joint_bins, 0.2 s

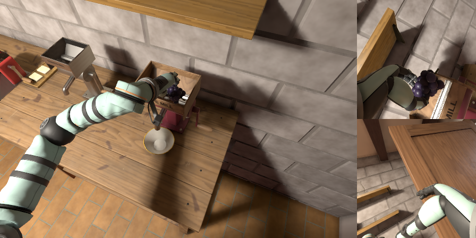R joints 72 73 -7 141 -141 65 -66, 313 -87 631, 24 97 -5, 89 -19 42, 81, tips 13 -10 103, 18 89 104, 3 90 105. L joints 58 73 -21 92 69 -106 67, 558 489 407, 22 39 -89, -86 -35 -36, 34, tips 12 -18 104, 18 -65 105, 3 -63 105. Torso joints 355. Camera 420 69 908, 20 51 -84, 92 -39 -2

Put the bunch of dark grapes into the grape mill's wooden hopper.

128 128 128 128 128 128 128 255 128 128 128 128 128 128 128 128 128 137 124 125 93 111 144 110 62 128 128 128 128 128 128 128 128 128 128
